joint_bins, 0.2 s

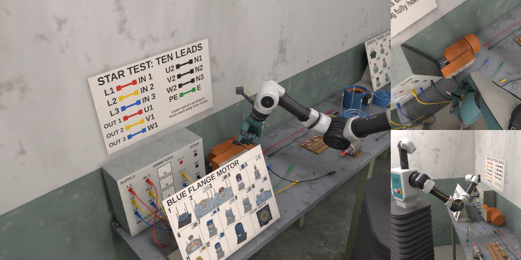R joints 35 33 94 -146 103 -71, 558 -282 256, 49 58 -65, 3 -76 -65, 0, tips 18 37 105, 19 56 108, 6 45 62, -10 43 56, -22 41 51. Torso joints 448. Base. Camera 375 801 1004, 25 -82 -52, -97 -24 -9

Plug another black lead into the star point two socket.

134 113 106 118 119 144 0 128 128 128 128 128 128 128 128 128 128 128 128 128 128 128 128 128 128 128
